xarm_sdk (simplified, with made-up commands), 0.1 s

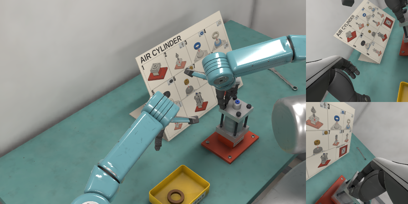R 534 -69 172, 0 0 -100, 33 -94 0, 1, tips 14 34 124, 16 57 124, 7 43 67. L 525 190 172, 0 0 -100, -96 28 0, 57, tips 15 -10 124, 21 -83 126, 4 -83 125. Base. Camera -159 616 1005, 64 -40 -66, -52 -85 0
right.set_servo_cartesian([534.4, -69.0, 171.6, -179.8, -0.2, 19.2])
right.set_gripper_position(11)
right.move_thumb(13.8, 34.1, 124.0)
right.move_index(16.0, 57.3, 124.5)
right.move_middle(6.6, 43.5, 67.1)
left.set_servo_cartesian([525.1, 189.8, 172.3, -179.9, 0.2, -106.4])
left.set_gripper_position(509)
left.move_thumb(15.2, -10.3, 124.4)
left.move_index(21.5, -82.8, 125.5)
left.move_middle(4.1, -82.8, 125.2)
base.move(0.0, 0.0, 0.0)

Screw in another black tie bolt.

right.set_servo_cartesian([533.8, -69.1, 169.1, -179.9, 0.0, 1.1])
right.set_gripper_position(0)
right.move_thumb(15.4, 39.1, 123.0)
right.move_index(16.1, 56.3, 124.3)
right.move_middle(6.6, 43.5, 67.4)
left.set_servo_cartesian([525.6, 189.3, 172.1, -179.9, 0.2, -106.4])
left.set_gripper_position(515)
left.move_thumb(15.3, -10.2, 124.4)
left.move_index(21.4, -83.0, 125.5)
left.move_middle(4.1, -82.9, 125.2)
base.move(0.2, 0.0, 0.0)
